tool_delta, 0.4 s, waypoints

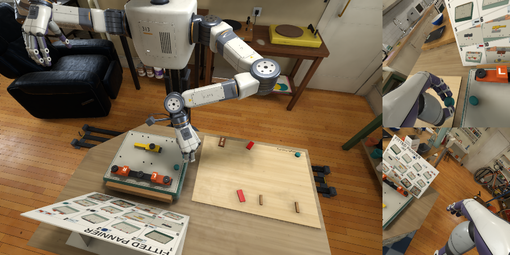R -468 322 591, 0 100 0, -21 0 -98, 96, tips 15 -12 123, 21 106 124, 4 106 125, -13 107 122, -28 104 102. L -28 627 357, -1 100 -1, -47 0 88, 16, tips 15 -31 124, 24 -62 125, 6 -62 124, -10 -42 56, -22 -41 51. Base. Camera 772, 0 78 62, 100 1 0

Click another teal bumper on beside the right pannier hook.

R500500500 L622590502500501511485t501486496i499506498m500507497r500500500l501500500 B500500500
